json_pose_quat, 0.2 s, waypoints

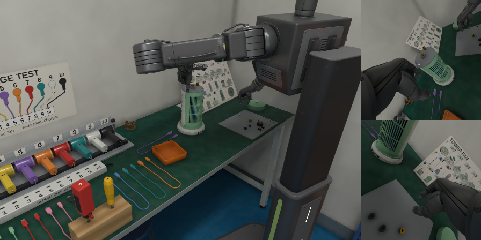R 461 -189 923, 0 1 -100, 89 45 1, 10, tips 12 23 105, 13 56 106, 6 37 63, -8 34 55, -18 33 50. L 430 203 1096, 0 -2 -100, -86 50 -1, 23, tips 13 -15 104, 13 -64 105, 6 -37 62, -8 -33 55, -18 -33 50. Base. Camera -588 836 1582, 76 -45 -48, -50 -87 2
{"right": {"position": [0.461, -0.189, 0.923], "rotation": [0.000, -0.523, -0.853, -0.004], "gripper": 0.010, "thumb": [0.012, 0.023, 0.105], "index": [0.013, 0.056, 0.106], "middle": [0.006, 0.037, 0.063], "ring": [-0.008, 0.034, 0.055], "little": [-0.018, 0.033, 0.050]}, "left": {"position": [0.430, 0.203, 1.096], "rotation": [0.004, 0.499, -0.867, 0.007], "gripper": 0.023, "thumb": [0.013, -0.015, 0.104], "index": [0.013, -0.064, 0.105], "middle": [0.006, -0.037, 0.062], "ring": [-0.008, -0.033, 0.055], "little": [-0.018, -0.033, 0.050]}, "base": [0.000, 0.000, 0.000]}

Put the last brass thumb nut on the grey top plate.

{"right": {"position": [0.443, -0.235, 0.880], "rotation": [0.000, -0.523, -0.852, -0.001], "index": [0.013, 0.055, 0.106], "middle": [0.006, 0.037, 0.064]}, "left": {"rotation": [-0.001, 0.503, -0.864, 0.006], "thumb": [0.012, -0.015, 0.104], "little": [-0.017, -0.032, 0.049]}}
